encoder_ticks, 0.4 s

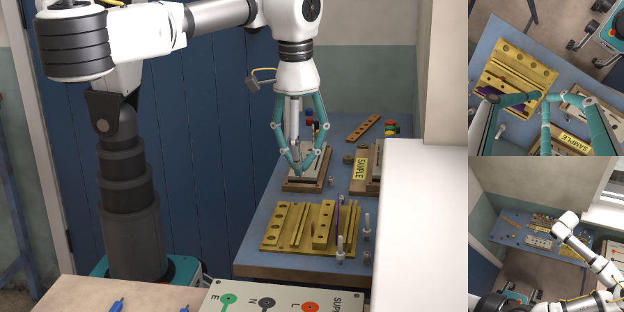R joints 103 65 -97 127 92 -89 -31, 499 -281 88, 1 0 -100, -4 100 0, 6, tips 0 -16 199, 5 3 199, -6 3 199. Torso joints 280. Base. Camera 668 -1287 569, -25 88 -41, 97 25 -7
3223,2792,948,3491,3096,1040,1698,6,0,-16,199,5,3,199,-6,3,199,280,0,0,2048

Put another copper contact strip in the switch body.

3249,2662,988,3540,3155,1026,1894,6,0,-15,199,-7,2,195,5,2,195,279,0,0,2048
